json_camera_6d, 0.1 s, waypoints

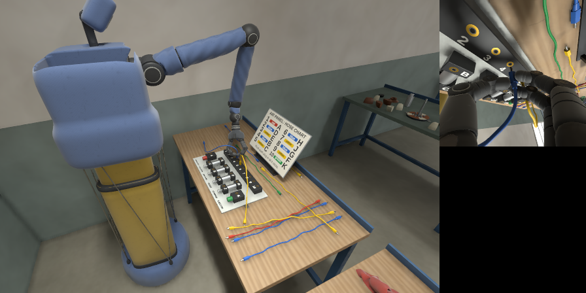R 119 64 1499, 6 100 4, 95 -4 -32, 4, tips 0 -15 159, 15 13 162, -15 9 160. Base. Camera 1847, -2 -82 -57
{"arm": {"position": [0.119, 0.064, 1.499], "rotation": [0.320, -0.053, 0.946, 0.946, -0.041, -0.322], "gripper": 0.004, "thumb": [0.000, -0.015, 0.159], "index": [0.015, 0.013, 0.162], "middle": [-0.015, 0.009, 0.160]}, "base": [0.000, 0.000, 0.000]}

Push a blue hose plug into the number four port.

{"arm": {"position": [0.119, 0.066, 1.503], "rotation": [0.319, -0.042, 0.947, 0.946, -0.053, -0.321], "gripper": 0.000, "thumb": [0.000, -0.014, 0.158], "index": [0.015, 0.009, 0.160], "middle": [-0.015, 0.008, 0.159]}, "base": [0.000, 0.000, 0.000]}
